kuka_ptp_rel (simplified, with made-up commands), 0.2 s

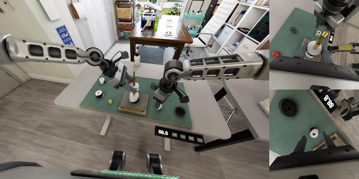R joints 94 35 -110 112 -94 73 -153, 384 -113 65, 0 0 -100, -77 64 0, 55. L joints 101 43 -115 110 -55 34 -47, 413 27 151, 0 -71 -71, -100 -1 0, 46. Torso joints 334. Base. Head 4 49. Camera 118 5 470, 65 4 -75, 7 -100 0

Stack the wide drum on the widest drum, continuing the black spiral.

L: PTP_REL {A1 -3.84, A2 -0.95, A3 -0.85, A4 -1.45, A5 -1.73, A6 -2.47, A7 -1.70}
L: GRIP(42.4)
